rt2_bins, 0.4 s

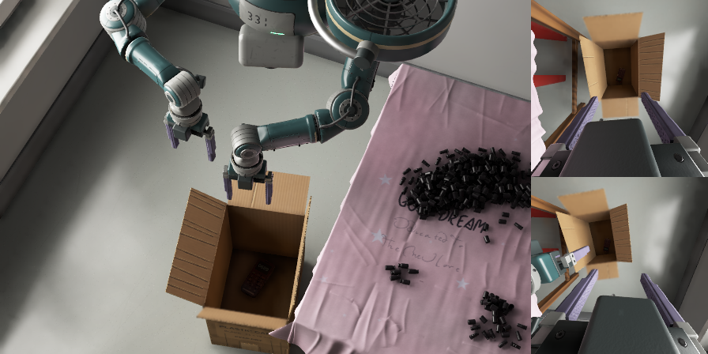R 349 -92 735, 0 0 -100, 0 -100 0, 80. L 362 46 631, 3 0 -100, 25 -97 1, 80. Camera 1155 460 2275, -45 -21 -87, -39 92 -2

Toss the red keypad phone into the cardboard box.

0 128 128 128 128 128 128 0 128 128 129 128 128 128 0
